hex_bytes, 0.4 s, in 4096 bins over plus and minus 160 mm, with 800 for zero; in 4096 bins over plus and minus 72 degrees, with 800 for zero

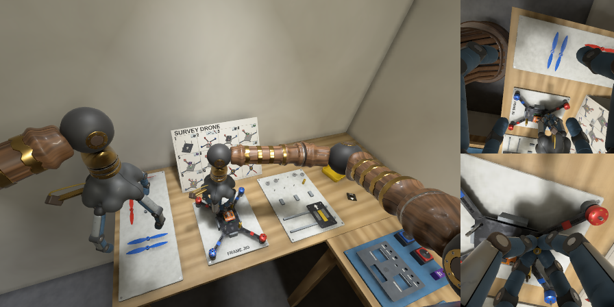R -6 782 526, 1 100 -2, 17 2 99, 7, tips 0 -13 178, 13 0 178, 0 13 178, -13 -1 179. L -241 532 318, 0 100 0, -97 0 23, 150, tips 0 85 179, 85 0 179, 0 -85 179, -85 0 179. Base. Camera 852, 4 68 74, 100 -6 0

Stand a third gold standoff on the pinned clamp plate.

807802847800800800FFF8008008008008008008008008008008008008008008008008008003B8800800800800800800800800800800800800800800800
